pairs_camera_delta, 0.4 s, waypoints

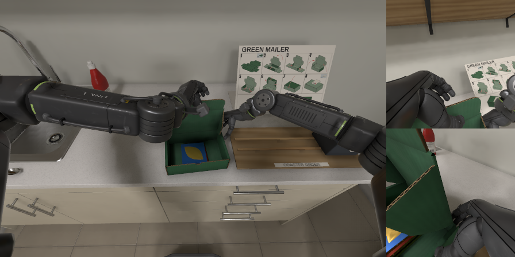R 107 17 618, -39 87 30, -50 -47 73, 51, tips 13 11 105, 18 74 105, 3 74 105, -11 76 103, -23 77 91. L 36 -80 459, 59 18 78, 9 95 -29, 35, tips 12 -15 104, 18 -62 105, 3 -63 105, -11 -64 102, -23 -64 92. Base. Head 0 48. Camera 1448, 0 -67 -74

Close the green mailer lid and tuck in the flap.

R: position x=-16 y=-2 z=-1 rotation rx=+0.1 ry=-3.9 rz=-4.1 grip=+11 thumb thumb_x=-1 thumb_y=-8 thumb_z=+0 index index_x=+0 index_y=+4 index_z=+0 middle middle_x=+0 middle_y=+2 middle_z=+0 ring ring_x=+0 ring_y=+1 ring_z=+0 little little_x=+0 little_y=+0 little_z=+0 | L: position x=-3 y=+8 z=+14 rotation rx=+0.0 ry=-1.8 rz=-1.9 grip=-14 thumb thumb_x=+0 thumb_y=-6 thumb_z=+0 index index_x=+0 index_y=+9 index_z=+0 middle middle_x=+0 middle_y=+8 middle_z=+0 ring ring_x=+0 ring_y=+8 ring_z=+0 little little_x=-1 little_y=+8 little_z=+0 | base forward=+0 left=+0 turn_left=+0.0
